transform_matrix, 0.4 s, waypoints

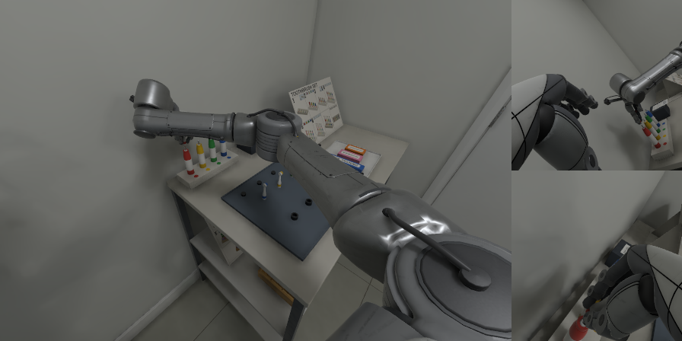R 838 -177 188, 21 8 -97, 46 -89 2, 3, tips 17 39 134, 26 57 135, 6 60 135, -12 47 60. L 561 226 369, 42 -51 -75, -44 61 -66, 104, tips 9 10 133, 25 -112 135, 6 -113 135, -11 -113 131. Base. Head -32 37. Camera 130 -45 556, 67 -42 -61, -53 -85 0
right matrix: 0.861 0.463 0.211 0.838 0.456 -0.886 0.083 -0.177 0.226 0.025 -0.974 0.188; gripper: 0.003; thumb: 0.017 0.039 0.134; index: 0.026 0.057 0.135; middle: 0.006 0.060 0.135; ring: -0.012 0.047 0.060
left matrix: -0.796 -0.438 0.418 0.561 -0.605 0.612 -0.510 0.226 -0.033 -0.659 -0.752 0.369; gripper: 0.104; thumb: 0.009 0.010 0.133; index: 0.025 -0.112 0.135; middle: 0.006 -0.113 0.135; ring: -0.011 -0.113 0.131
base: 0.000 0.000 0.000
head: -0.560 0.647

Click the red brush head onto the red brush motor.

right matrix: 0.830 0.549 0.101 0.839 0.549 -0.835 0.028 -0.175 0.100 0.032 -0.995 0.185; gripper: 0.000; thumb: 0.013 0.052 0.130; index: 0.024 0.050 0.133; middle: 0.006 0.050 0.129
left matrix: -0.796 -0.438 0.418 0.561 -0.605 0.613 -0.509 0.226 -0.033 -0.658 -0.752 0.369
head: -0.559 0.647
